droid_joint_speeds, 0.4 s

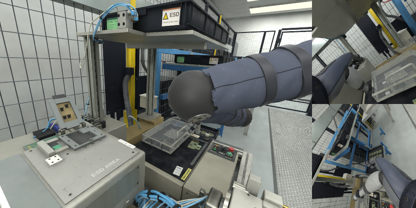R joints 36 13 -44 140 -2 -96 137, 496 1 1141, 58 80 -17, 72 -60 -36, 96, tips 15 -12 123, 21 106 124, 4 106 125, -13 107 122, -28 104 102. L joints 32 72 -73 129 -21 -101 111, 461 421 924, 45 46 -77, -54 -54 -64, 88, tips 15 5 125, 21 -98 125, 4 -99 125, -12 -99 122, -28 -98 106. Torso joints 713. Camera -99 648 1179, 94 -17 -30, -16 -99 5

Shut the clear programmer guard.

done
